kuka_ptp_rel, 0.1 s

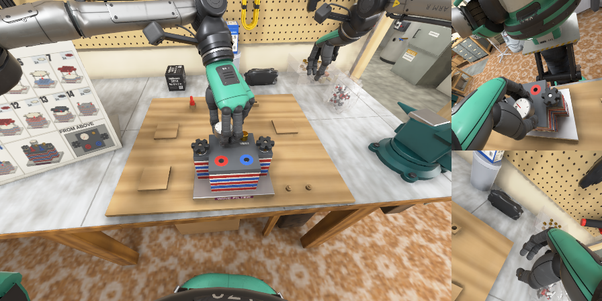R joints 116 37 -115 64 -82 53 -160, 684 -251 145, 0 0 -100, 99 11 0, 22, tips 15 28 125, 24 66 126, 6 66 125, -10 40 66, -21 39 60. L joints 111 25 -101 85 143 -93 -88, 391 31 139, -6 7 -100, 85 53 -1, 21, tips 20 -30 123, 24 -67 125, 6 -66 124, -11 -42 56, -22 -42 51. Torso joints 292. Base. Head 3 44. Camera 116 6 395, 66 4 -75, 5 -100 0

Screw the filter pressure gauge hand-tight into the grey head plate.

R: GRIP(22.7)
L: GRIP(16.1)
L: SET_thumb({thumb_x 5.6, thumb_y 9.9, thumb_z 3.0})
L: SET_index({index_x 1.0, index_y -5.9, index_z 2.0})
L: SET_middle({middle_x 0.0, middle_y -3.0, middle_z 2.0})
